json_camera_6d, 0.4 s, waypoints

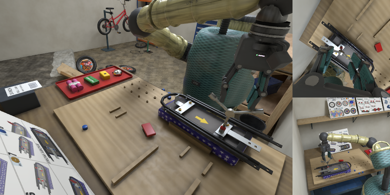R 240 -3 399, -4 82 57, -91 -26 31, 54. Camera 415, 5 -83 -56
{"arm": {"position": [0.240, -0.003, 0.399], "rotation": [-0.406, 0.506, -0.761, -0.913, -0.262, 0.313], "gripper": 0.054}}

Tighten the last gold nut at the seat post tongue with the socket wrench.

{"arm": {"position": [0.240, -0.001, 0.402], "rotation": [0.368, 0.543, -0.755, -0.929, 0.175, -0.327], "gripper": 0.054}}
